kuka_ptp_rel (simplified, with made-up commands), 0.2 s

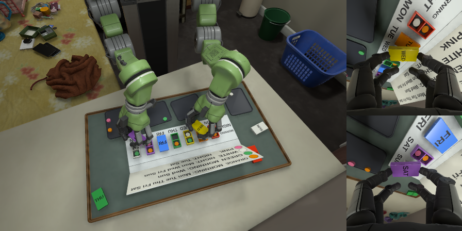R joints -11 -3 52 72 103 146 87, 546 -185 81, 20 -26 -94, 80 60 0, 55, tips 18 -32 147, 18 39 147, -18 16 144, -18 -16 144. L joints -11 7 44 71 142 138 -2, 568 46 81, 17 -27 -95, 83 55 -1, 56, tips 18 34 146, 18 -38 146, -18 -19 144, -18 19 144. Torso joints 653. Base. Camera 810 -107 666, -48 12 -87, 23 97 0

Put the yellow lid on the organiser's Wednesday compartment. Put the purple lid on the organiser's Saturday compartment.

R: PTP_REL {A1 -2.23, A2 6.85, A3 -2.99, A4 -6.57, A5 -6.58, A6 5.34, A7 11.05}
R: GRIP(40.5)
L: PTP_REL {A1 -1.13, A2 2.98, A3 0.01, A4 -5.42, A5 1.79, A6 1.11, A7 -12.01}
L: GRIP(40.5)
